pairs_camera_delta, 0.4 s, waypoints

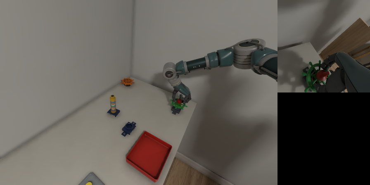R 252 47 775, -7 80 60, 99 14 -6, 45, tips 15 17 124, 24 76 125, 6 77 126, -10 39 64, -22 39 57. Base. Camera 567, 7 -80 -60

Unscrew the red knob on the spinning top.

position x=+1 y=+1 z=+0 rotation rx=-3.9 ry=+45.4 rz=+33.9 grip=-6 thumb thumb_x=+0 thumb_y=+5 thumb_z=+0 index index_x=+0 index_y=-2 index_z=+0 middle middle_x=+0 middle_y=-3 middle_z=-1 ring ring_x=+0 ring_y=+1 ring_z=+3 little little_x=+1 little_y=+0 little_z=+2 | base forward=+0 left=+0 turn_left=+0.0
